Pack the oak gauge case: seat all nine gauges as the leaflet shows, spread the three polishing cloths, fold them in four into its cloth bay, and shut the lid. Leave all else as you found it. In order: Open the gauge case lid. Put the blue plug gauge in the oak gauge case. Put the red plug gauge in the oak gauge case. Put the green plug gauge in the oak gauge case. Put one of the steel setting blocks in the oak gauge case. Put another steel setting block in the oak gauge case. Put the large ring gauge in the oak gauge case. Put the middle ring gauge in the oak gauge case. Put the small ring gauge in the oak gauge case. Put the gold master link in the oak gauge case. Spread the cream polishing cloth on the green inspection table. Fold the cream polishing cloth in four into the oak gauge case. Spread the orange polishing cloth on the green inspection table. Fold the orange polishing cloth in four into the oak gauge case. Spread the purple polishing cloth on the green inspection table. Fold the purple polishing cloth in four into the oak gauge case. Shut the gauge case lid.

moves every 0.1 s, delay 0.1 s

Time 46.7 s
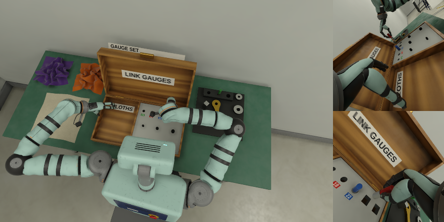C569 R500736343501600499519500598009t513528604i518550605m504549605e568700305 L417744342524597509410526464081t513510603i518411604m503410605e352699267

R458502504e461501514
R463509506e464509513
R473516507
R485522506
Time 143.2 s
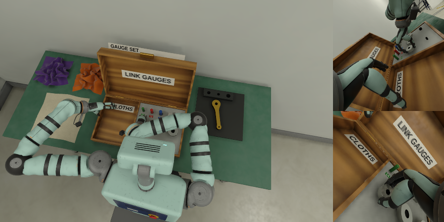C569 R464761327500600498519502598033t512516604i518560605m503561605e533712315 L417744342524597509410526464081t513510603i518411604m503410605e352699267

R501501499
hold
hold
Rt502521495i499488497m501492497
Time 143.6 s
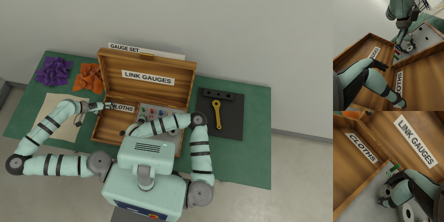C569 R464762327500600498519502598033t512515605i518559605m503561605e533712315 L417744342524597509410526464081t513510603i518411604m503410605e352699267

Rt501507499i500496499m500497499
Rt500499500i500501500m500501500
Rt500499500i500501500m500501500
Rt500499500i500502500m500502500
Rt500499500i500503500m500503500
Rt500495499i500507500m500506500
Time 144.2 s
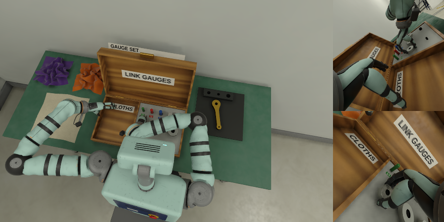C569 R464762327500600498519502598038t512512605i518561605m503563605e533712315 L417744342524597509410526464081t513510603i518411604m503410605e352699267

Rt500494499i500510500m500507500
Rt500496500i499510500m501504501
Rt500499500m501502500
R500497498
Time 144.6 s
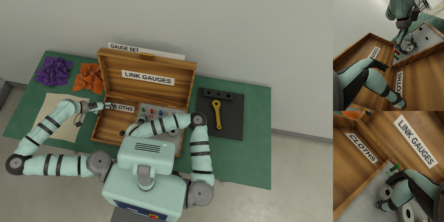C569 R464762327500600498519502598051t512507604i518572605m503569605e533712315 L417744342524597509410526464081t513510603i518411604m503410605e352699267

R500491498t501501500i500498500
R501484499i500497500
R502477499t500501500
R505473499t500501500e505488498
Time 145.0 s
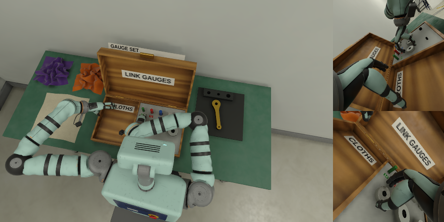C569 R464757327500600498519502598050t513508604i518571605m504570605e533709315 L417744342524597509410526464081t513510603i518411604m503410605e352699267

R516475500i500499500e516491498
R528480501
R539486503501500500500
R545491503
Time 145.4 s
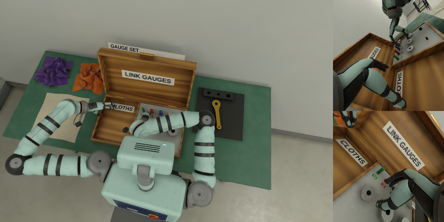C569 R473748328500600499519501598049t513509604i518570605m504570605e541703313 L417744342524597509410526464081t513510603i518411604m503410605e352699267

R547493503e546508492
R546494504e545513490
R546495504501500499500e546512486
R547495504e544514483
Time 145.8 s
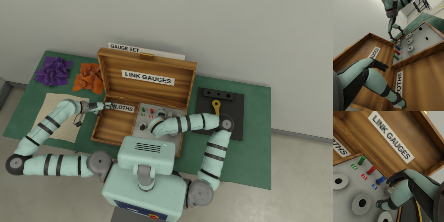C569 R493745330500600500518500598049t513509604i518570605m504570605e561706310 L417744342524597509410526464081t513510603i518411604m503410605e352699267

R547496505500499500500
R547497507
R547498508500498499500
R546499508500498499500e535527474
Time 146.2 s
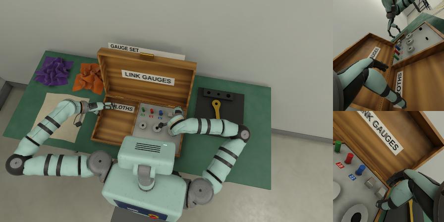C569 R514744333499600500517500599049t513509604i518570605m504570605e581713300 L417744342524597509410526464081t513510603i518411604m503410605e352699267

R546499508500498499500e531528473
R546499508500498499500e527525472
R546499508500498500500
R546499508501497500500
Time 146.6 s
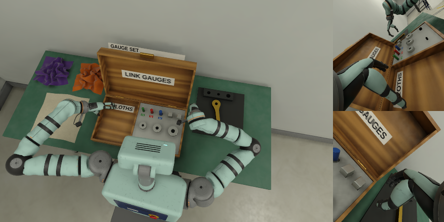C569 R534744337500600500513500599049t513509604i518570605m504570605e595724288 L417744342524597509410526464081t513510603i518411604m503410605e352699267

R543500508501495499500
R540501509500493499500e511522479
R537502510500489499500e507524483
R534503511500486499500e504524487
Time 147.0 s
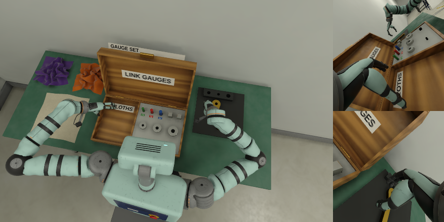C569 R552745342499600500503500600049t513509604i518570605m504570605e602732276 L417744342524597509410526464081t513510603i518411604m503410605e352699267

R532503511501485499500e501521491
R531503510501484500500e499519494
R530503510500484500500e497516498
R528503509500484499500
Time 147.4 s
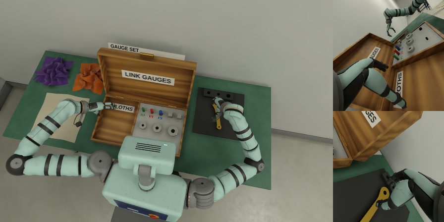C569 R567747347499600500480500598049t513509604i518570605m504570605e604742271 L417744342524597509410526464081t513510603i518411604m503410605e352699267

R519503506501484499500
R510502503501484499500
R504502501500484499500
R500502499500484499500
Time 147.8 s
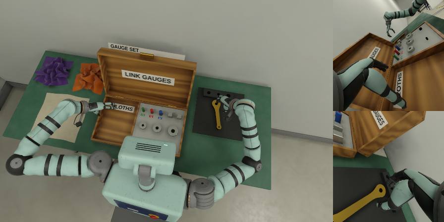C569 R574748350499600500456500590049t513509604i518570605m504570605e602745272 L417744342524597509410526464081t513510603i518411604m503410605e352699267

R499502499500484499500
R500502499500484500500
R500502499500484500500e494505508
R500502498501484500500
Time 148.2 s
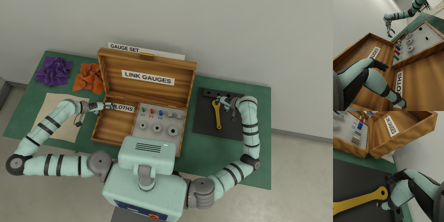C569 R574750350500600500435500576049t513509604i518570605m504570605e601746274 L417744342524597509410526464081t513510603i518411604m503410605e352699267

R499503498500484500500
R499503499500484500500
R500502499500485500500
R500502499500484500500
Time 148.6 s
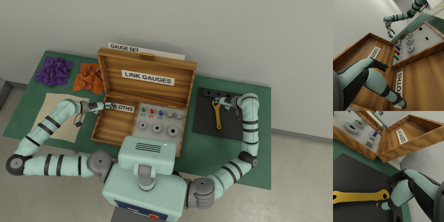C569 R574752350500600500418499558049t513509604i518570605m504570605e599747277 L417744342524597509410526464081t513510603i518411604m503410605e352699267

R500502499500484499500
R499502499500484499500
R499502498500484500500
R500502498500484500500
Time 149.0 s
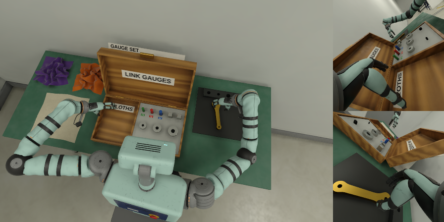C569 R574753350500600500407500536049t513509604i518570605m504570605e597745281 L417744342524597509410526464081t513510603i518411604m503410605e352699267

R500502499500484500500
R500502499500484500500
R500504499500485500500
R499505499500486500500
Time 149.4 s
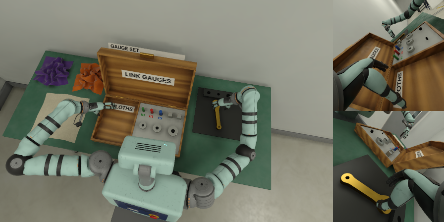C569 R574755350500600500401500512049t513509604i518570605m504570605e595742284 L417744342524597509410526464081t513510603i518411604m503410605e352699267

R499508498500490500500
R500510498500494499500
R500509498
R500506499
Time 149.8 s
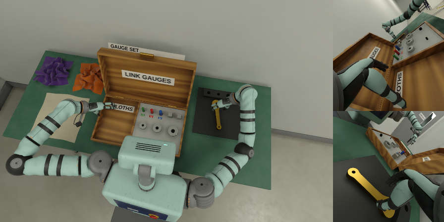C569 R573759350500600500400500498049t513509604i518570605m504570605e594742286 L417744342524597509410526464081t513510603i518411604m503410605e352699267

R500503499
R500500499
hold
hold
hold
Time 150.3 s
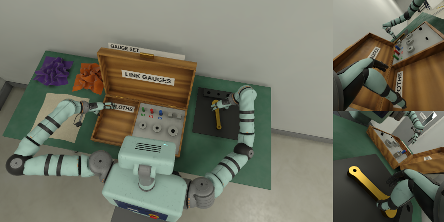C569 R573761350500600500400500498049t513509604i518570605m504570605e594743286 L417744342524597509410526464081t513510603i518411604m503410605e352699267

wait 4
R499502499t500505500i500495500m500495500
R499506498
R500510498t500503500i500499500m500499500
R500513498t501511499i500494499m500497500
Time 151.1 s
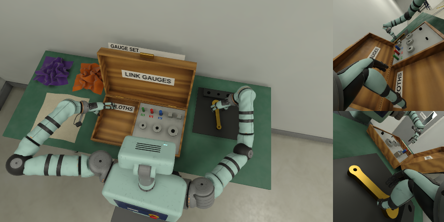C569 R573763349500600500400500498041t513512604i518566605m504566605e594745286 L417744342524597509410526464081t513510603i518411604m503410605e352699267

R500513498t500502500i500498500m500499500
R500512497t500510499i500492499m500496500
R500508498t499496500i500502500m500500501
R500504499
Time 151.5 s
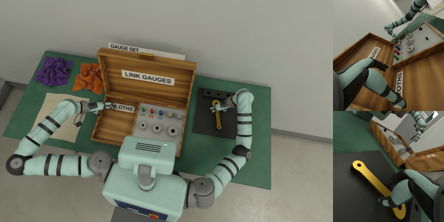C569 R573769349500600500400500498031t513519604i518561605m504564605e593749285 L417744342524597509410526464081t513510603i518411604m503410605e352699267

Rm500501500
hold
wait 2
Rt500506500i500495500m500494500
Rt501511500i500490500m500489500
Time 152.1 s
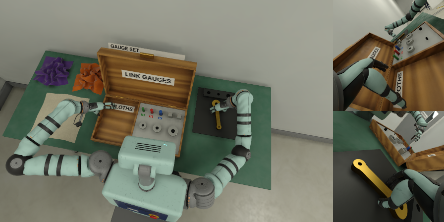C569 R573770349500600500400500498038t512514604i518565605m504564605e593750284 L417744342524597509410526464081t513510603i518411604m503410605e352699267

Rt500512500i500489500m500488500
Rt500510500i500489500
Rt500500501i500496500m500495500
Rt500499500i500501500m500499499
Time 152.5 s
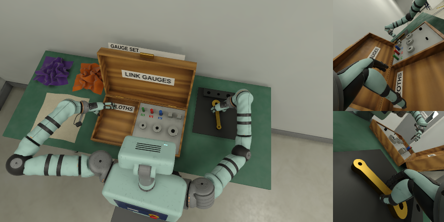C569 R573770349500600500400500498018t512523605i518554605m504554606e593750284 L417744342524597509410526464081t513510603i518411604m503410605e352699267

Rt501512496i500493498m500495498
Rt503526490i499485494m500492496
Rt504533484i499479491m500488495
Rt504531485
Rt504531485i500479491m501487495
hold
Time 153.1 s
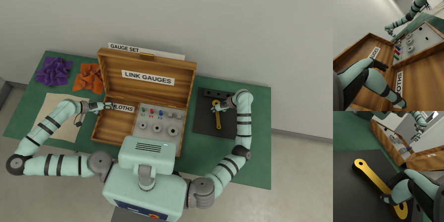C569 R573770349500600500400500498015t513525604i516553605m503553605e593750284 L417744342524597509410526464081t513510603i518411604m503410605e352699267

hold
hold
R500496498t502529487i500481492m500488495
R500494498t502528488
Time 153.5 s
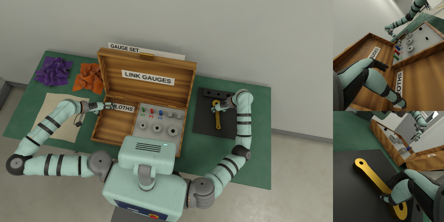C569 R573770349500600500400500498015t513525604i517553605m504553606e593750285 L417744342524597509410526464081t513510603i518411604m503410605e352699267

R500491499t502527488i499482493m499489495
R500487499t502526489i498483493
R500484498t502525490
R499483498i500483493
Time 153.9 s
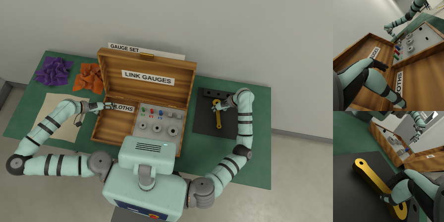C569 R573766349500600500400500498015t513525604i517553605m503553606e593748285 L417744342524597509410526464081t513510603i518411604m503410605e352699267

R500483499t502524490m501490495
R500486499i500484494
R500490499
R500494499
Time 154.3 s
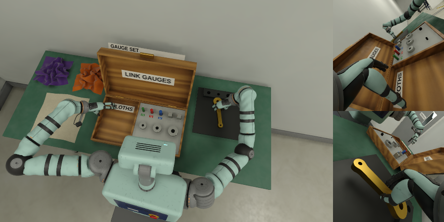C569 R573761349500600500400500498015t513525604i519552605m503553605e594743285 L417744342524597509410526464081t513510603i518411604m503410605e352699267

R500496498t502527489i498483493m500489495
hold
hold
hold
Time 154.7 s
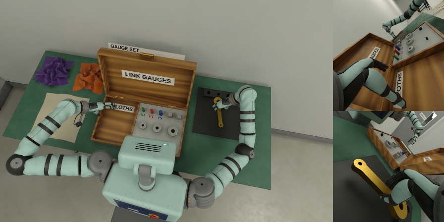C569 R573760349500600500400500498015t513525604i518552605m503553605e595742285 L417744342524597509410526464081t513510603i518411604m503410605e352699267

R499492498501503500500 L501498499
R498486496501505500500 L502498499
R498482494500507500500 L504498498500501499500e498505506
R497481493500509501500 L505498499e497507507
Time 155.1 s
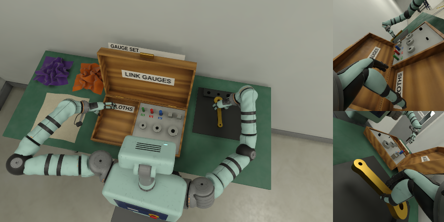C569 R573756348500600500400500503015t512525604i518552605m503553605e596742284 L418744342524597509410526465081t513510603i518411604m503410605e352699267

R494484492500511501500 L506498499501501499500e498505508
R491488491500513500500 L507499499501501499500e499503508
R490491491500515500500 L508499499e499503509
R489494492500515501500 L508498499500501499500e499504509
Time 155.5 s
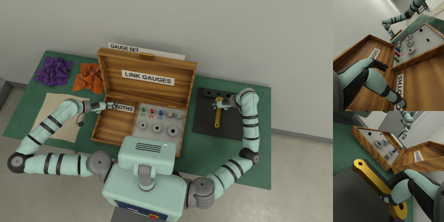C569 R570751345500600500402500522015t512525604i518552605m503553605e599741280 L421744342526596509410527466081t513510603i518411604m503410605e351701269

R489495492500514501500 L508498499
R489495492500514500500 L508498500501501499500
R488494492500515500500 L508498499501502499500
R489494492500515501500 L508498499
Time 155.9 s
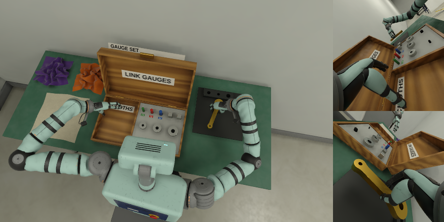C569 R565749342501600500410500543015t512525604i518552605m503553605e601743275 L424744342527596509410529468081t513510603i518411604m503410605e351702272

R489495492500514501500 L508498499500501498500
R489495491500514500500 L508498499501501498500
R489495491500514500500 L507498499501501499500
R489494492500514501500 L507498499500501499500
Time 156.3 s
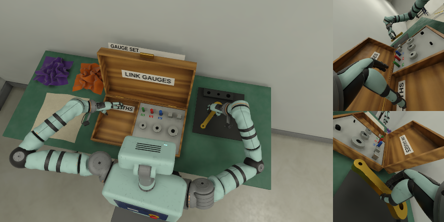C569 R560748339500600500422500563015t512525604i518552605m503553605e604743270 L428744342529595509410530470081t513510603i518411604m503410605e351702274

R489494492500515501500e502499496 L508499499500502499500
R488495492500515500500 L508499500501502499500
R486495492500514500500 L508498500501501499500
R483495492500514500500 L508498499
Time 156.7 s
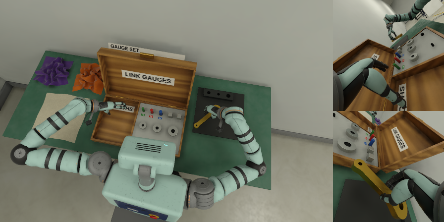C569 R555747336500600500438500579015t512525604i518552605m503553605e605741268 L432744342530595509409532472081t513510603i518411604m503410605e351702277

R477496493500514501500 L508498498500501499500
R473497494500514501500 L508498499501502498500
R470498494500514500500 L507498500
R469498494500514500500e492488521 L507498500500501499500
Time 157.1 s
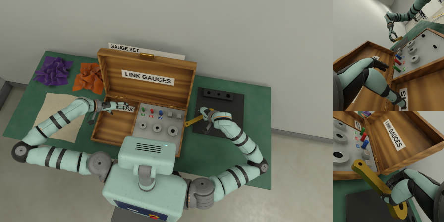C569 R544746333500600500457500590015t512525604i518552605m503553605e605736269 L435743343532594509409534474081t513510603i518411604m503410605e351702280

R469497494500515501500e489487524 L508498499500501499500
R470497494500515501500e487484526 L508498499501501499500
R470497494500514500500 L508498499501501499500
R469498493500514500500 L508498499501501499500
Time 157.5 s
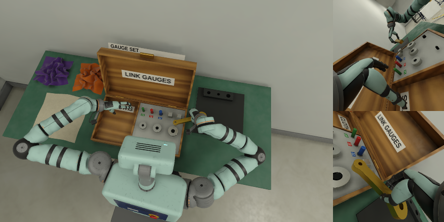C569 R530746331500600500478500598015t512525604i518552605m503553605e601729279 L439743343533594509409535475081t513510603i518411604m503410605e352702283

R469497493500515501500 L508498499500501499500
R470497494500515501500 L508498499500502498500
R470497494500515501500 L508498499
R470497494500514500500 L508498499501501499500
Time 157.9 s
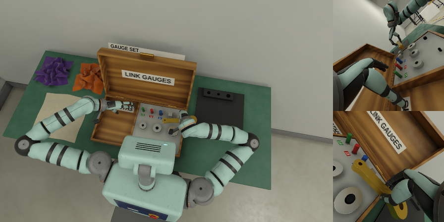C569 R517746329500600500501500600015t512525604i518552605m503553605e591717292 L442743343536593508410537478081t513510603i518411604m503410605e353702286

R475497494500511500500t502526489e471479520 L506498499
R482497495500509501500e478485513 L505498499
R490498497500506501500 L504498498
R495498497 L503498498
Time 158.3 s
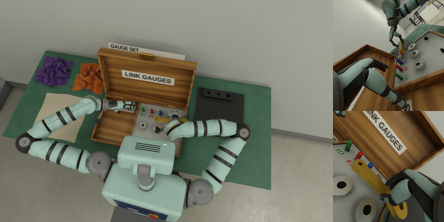C569 R507746327500600500517500599015t512525604i518552605m503553605e578706301 L445743343536593509410537478081t513510603i518411604m503410605e353702289

R498498498500501500500
L501498499500501499500
hold
hold
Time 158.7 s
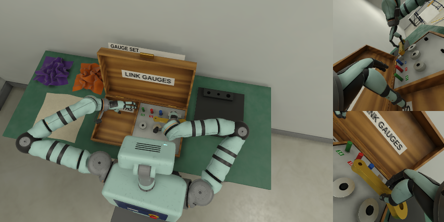C569 R506746327500600500519500598015t512525604i518552605m503553605e576704302 L445743343537593508410538479081t513510603i518411604m503410605e353702289

hold
hold
hold
R501497498 L502498499
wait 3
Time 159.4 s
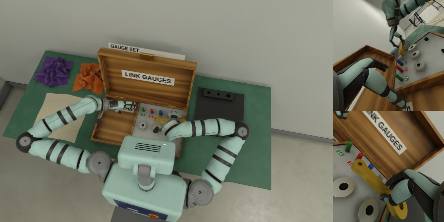C569 R506746327500600500519500598015t512525604i518552605m503553605e576704301 L445743343537593508410538479081t513510603i518411604m503410605e353702289

B496502500
B485506500
B471512500
B460517500
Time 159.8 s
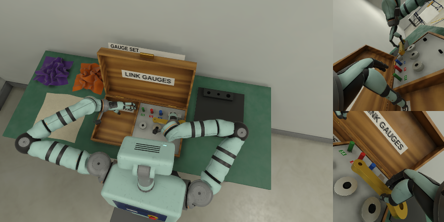C569 R504747325500600499519501598015t512525604i518552605m503553605e574704299 L444743341537593508410537479081t513510603i518411604m503410605e351702287

B453519500
B453519500
B460516500
B473511500
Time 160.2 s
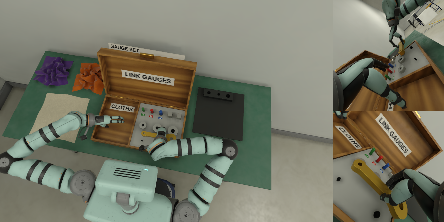C569 R489745305501600500519499598015t512525604i518552605m503553605e562703282 L429742321537592509410538479081t513510603i518411604m503410605e339702270

B488505500
R505501504500500501500
L503499502500500501500
hold
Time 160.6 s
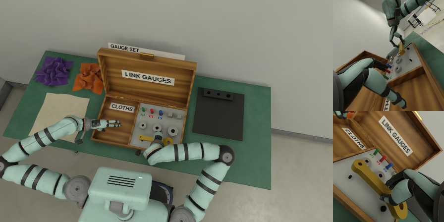C569 R488746303500600500519500598015t512525604i518552605m503553605e558705276 L427743319537593508410538479081t513510603i518411604m503410605e335702265

hold
hold
hold
hold
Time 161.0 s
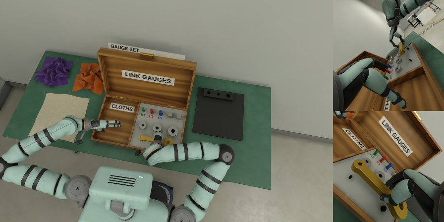C569 R487746302500600501519499598015t512525604i518552605m503553605e558704276 L426742318537593509410538479081t513510603i518411604m503410605e334702264

hold
hold
R500499498
R500502498
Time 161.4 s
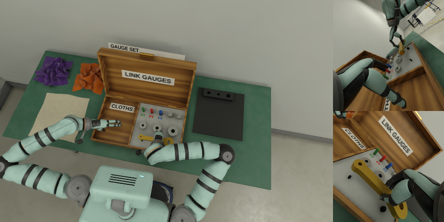C569 R487746302500600500519500598015t512525604i518552605m503553605e558704276 L427743318537593508410538479081t513510603i518411604m503410605e335702264

R500505498
R500506499
R501508499t501526489m502488495
R501510498
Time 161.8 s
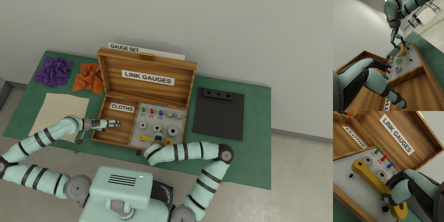C569 R487749302500600500519500598015t512525604i518552605m503553605e557706277 L427743318537593508410538479081t513510603i518411604m503410605e335702264

R500511498
R500511498
R500509499
R500506499
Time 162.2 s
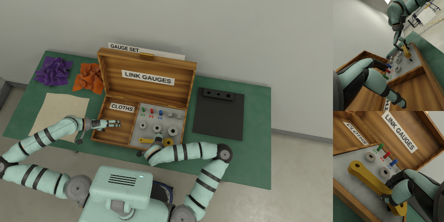C569 R487755302500600500519500598015t510525604i518552605m505553606e557710278 L427743318537593509410538479081t513510603i518411604m503410605e335702264

R500503498
Rt504526490m499489495
hold
R501498499
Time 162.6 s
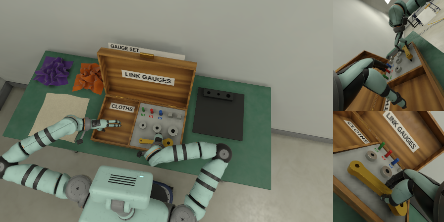C569 R487757302500600500519500598015t510525604i518552605m505553606e557712278 L427743318537593508410538479081t513510603i518411604m503410605e335702264

hold
Rt505526490i499485494m500488495
hold
R500498498500501500500
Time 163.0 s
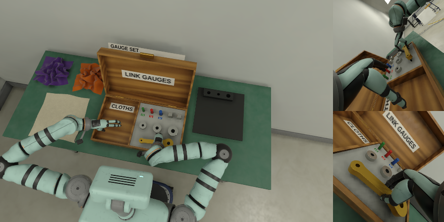C569 R487757302500600500519500598016t511524604i518552605m504553606e557712278 L427743318537593508410538479081t513510603i518411604m503410605e335702264

R500498498500502499500
R500497499501504499500
R501497499501505499500e495496502
R501498498501505499500
